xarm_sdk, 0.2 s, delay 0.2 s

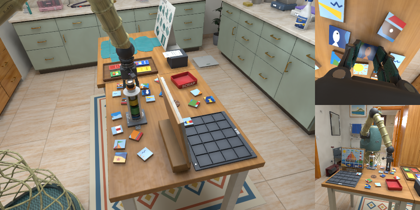R 762 -137 25, 0 0 -100, -78 63 0, 45. Base. Camera 238 -891 653, 53 57 -63, 70 -71 -6
arm.set_servo_cartesian([761.7, -136.6, 25.2, 179.9, -0.1, -128.8])
arm.set_gripper_position(342)
base.move(0.0, 0.0, 0.0)

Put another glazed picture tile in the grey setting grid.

arm.set_servo_cartesian([767.7, -157.3, 64.6, 179.9, -0.1, -133.7])
arm.set_gripper_position(229)
base.move(0.1, 0.0, 0.0)
